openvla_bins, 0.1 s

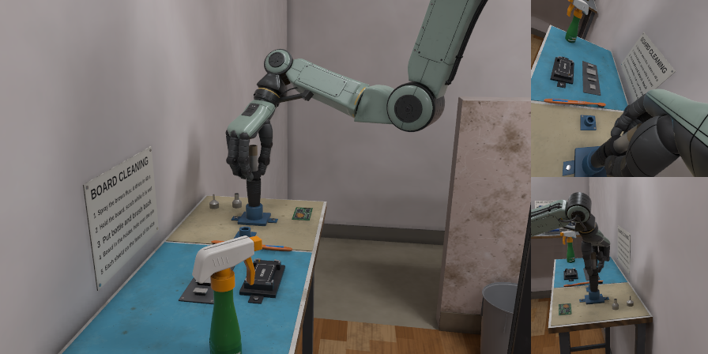R -28 -16 1159, 4 95 29, -72 23 -65, 28, tips 20 33 148, 31 80 150, 8 79 150, -13 48 77. Camera 457, -2 -95 -30

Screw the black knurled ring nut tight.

128 128 128 128 133 130 28 128 128 128 128 127 128 128 128 128 128 128 127
